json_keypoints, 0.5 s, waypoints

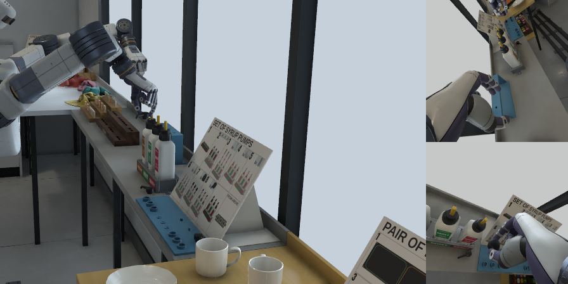R 521 -109 272, -1 0 -100, 95 -32 -1, 9, tips 16 31 124, 16 64 125, 6 45 63, -10 42 56, -22 42 51. L 600 385 303, 0 0 -100, -24 97 0, 52, tips 15 -13 124, 23 -81 126, 6 -81 125, -10 -40 66, -21 -39 59. Base. Camera 36 -1906 659, 36 90 -25, 93 -37 4
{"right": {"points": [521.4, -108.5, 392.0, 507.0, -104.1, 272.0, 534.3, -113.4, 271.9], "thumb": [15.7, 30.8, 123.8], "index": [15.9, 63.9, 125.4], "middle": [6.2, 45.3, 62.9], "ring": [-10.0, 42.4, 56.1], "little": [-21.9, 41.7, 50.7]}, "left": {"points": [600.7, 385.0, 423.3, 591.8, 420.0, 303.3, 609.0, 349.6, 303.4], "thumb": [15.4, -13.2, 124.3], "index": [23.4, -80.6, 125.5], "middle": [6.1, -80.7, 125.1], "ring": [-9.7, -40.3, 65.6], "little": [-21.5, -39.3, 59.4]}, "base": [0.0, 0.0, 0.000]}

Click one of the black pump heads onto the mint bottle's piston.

{"right": {"points": [578.6, -18.4, 392.2, 571.4, -10.7, 272.2, 585.6, -24.8, 272.2], "thumb": [17.6, 55.6, 114.0], "index": [19.8, 38.3, 114.8], "middle": [6.1, 45.4, 62.9], "ring": [-10.3, 41.8, 56.3], "little": [-21.5, 41.7, 50.5]}, "left": {"points": [600.8, 384.9, 423.6, 591.8, 419.8, 303.6, 609.0, 349.4, 303.7], "thumb": [15.3, -13.4, 124.3], "index": [23.4, -80.4, 125.5], "middle": [5.4, -81.0, 125.1], "ring": [-10.1, -40.5, 65.3], "little": [-21.4, -39.6, 59.0]}, "base": [0.0, -0.2, 0.000]}
